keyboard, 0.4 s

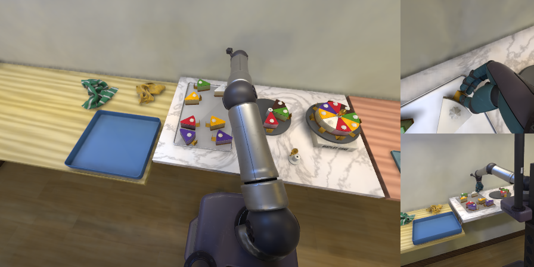R 178 694 762, -42 91 3, 82 37 44, 7, tips 15 36 124, 23 58 125, 6 58 125, -10 40 66, -21 39 60. Base. Camera 740, 0 85 53, 100 0 0

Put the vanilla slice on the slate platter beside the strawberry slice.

> f10 w1 x7 thumb 1 4 0 index 0 -4 0 middle 1 -3 0
